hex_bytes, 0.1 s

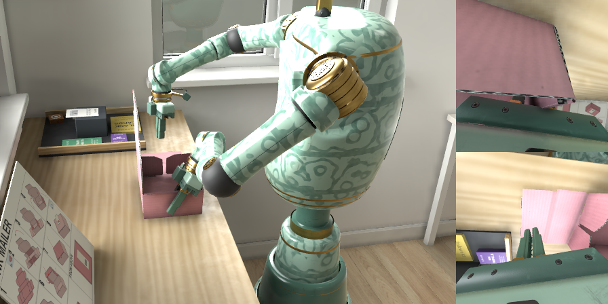R -202 756 1625, -4 100 -8, 51 -5 -86, 4. L -132 808 1254, -51 81 -27, 29 -13 -95, 21. Base. Camera 839, 2 45 89, 100 -4 0

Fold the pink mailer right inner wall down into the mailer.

82078D84780A7F68E5FFF800800800800800800D23800800800
